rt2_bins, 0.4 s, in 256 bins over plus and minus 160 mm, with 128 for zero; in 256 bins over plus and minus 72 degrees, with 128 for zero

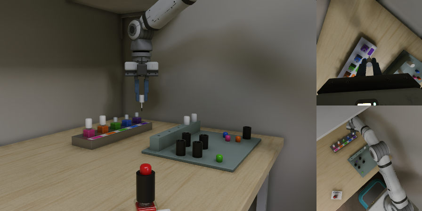R 755 -186 117, -1 0 -100, -80 -60 1, 17. Camera 239 583 225, 50 -85 -14, -86 -51 1

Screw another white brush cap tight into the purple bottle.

0 144 123 129 128 128 164 255
